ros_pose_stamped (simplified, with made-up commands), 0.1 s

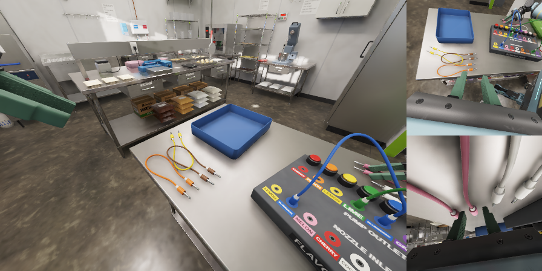R 519 -608 891, 48 51 -72, -73 68 -1, 36. L 389 205 1197, 33 -62 -71, -88 -47 0, 32. Base. Head 0 37. Camera 214 0 1286, 80 0 -60, 0 -100 0
right_pose: {position: {x: 0.5187, y: -0.6082, z: 0.8912}, orientation: {x: -0.373, y: 0.848, z: 0.149, w: 0.346}}
right_gripper: {position: 0.0364}
left_pose: {position: {x: 0.3892, y: 0.2053, z: 1.1968}, orientation: {x: 0.793, y: -0.474, z: 0.328, w: 0.197}}
left_gripper: {position: 0.0319}
base: {forward: 0.0000, left: 0.0000, turn_left: 0.000}
head: {pan: 0.001, tilt: 0.649}

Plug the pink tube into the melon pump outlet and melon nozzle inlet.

right_pose: {position: {x: 0.5187, y: -0.6081, z: 0.8852}, orientation: {x: -0.373, y: 0.849, z: 0.148, w: 0.345}}
head: {pan: -0.002, tilt: 0.649}
